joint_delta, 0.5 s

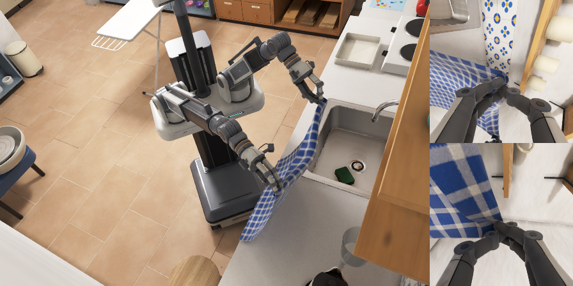R joints -17 115 235 -1 -35 -5, 850 67 1434, 95 28 -17, 13 14 98, 0, tips 0 1 141, 12 -3 144, -12 2 146. L joints 18 137 87 0 -79 -165, 578 342 1436, 80 26 -54, 41 41 82, 0, tips 0 5 144, 12 -4 147, -12 -3 147. Torso joints 689. Camera 1329 -107 2336, -62 4 -78, 28 94 -17

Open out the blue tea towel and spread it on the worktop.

R503510501504490497500t500519487i500484490m500479487 L500499465505599460500t500474483i500523487m500524486
